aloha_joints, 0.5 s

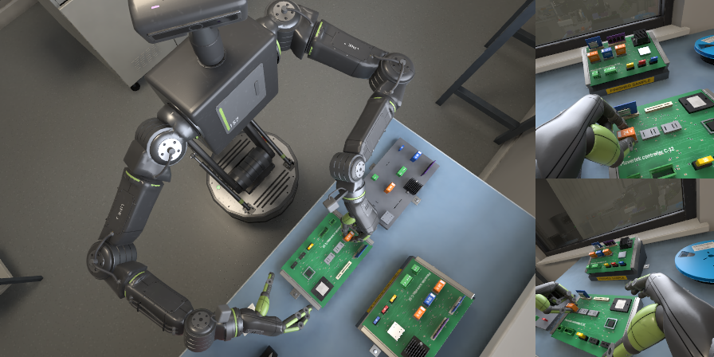R joints 27 68 -20 98 115 -49 21, 496 -282 105, -2 85 -53, 100 3 1, 96, tips 15 -12 123, 21 106 124, 4 106 125, -13 107 122, -28 104 102. L joints 80 21 -84 102 -137 70 -81, 525 -62 52, 6 -43 -90, -100 -8 -3, 0, tips 17 -38 122, 16 -59 125, 6 -45 63, -10 -42 56, -22 -42 51. Torso joints 338. Base. Camera 433 -226 842, -23 17 -96, 74 67 -6
[1.402, 0.359, -1.463, 1.774, -2.392, 1.220, -1.415, 0.00, 0.017, -0.038, 0.122, 0.016, -0.059, 0.125, 0.006, -0.045, 0.063, -0.010, -0.042, 0.056, -0.022, -0.042, 0.051, 0.466, 1.194, -0.342, 1.709, 2.015, -0.859, 0.369, 1.00, 0.015, -0.012, 0.123, 0.021, 0.106, 0.124, 0.004, 0.106, 0.125, -0.013, 0.107, 0.122, -0.028, 0.104, 0.102, 0.338, 0.000, 0.000, 0.000]

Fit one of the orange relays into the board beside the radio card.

[1.411, 0.349, -1.466, 1.762, -2.361, 1.239, -1.425, 0.00, 0.020, -0.073, 0.104, 0.024, -0.020, 0.102, 0.006, -0.045, 0.063, -0.010, -0.042, 0.056, -0.021, -0.041, 0.052, 0.469, 1.194, -0.343, 1.708, 2.014, -0.861, 0.371, 1.00, 0.015, -0.012, 0.123, 0.021, 0.106, 0.124, 0.004, 0.106, 0.125, -0.013, 0.107, 0.122, -0.028, 0.104, 0.102, 0.338, 0.000, 0.000, 0.000]
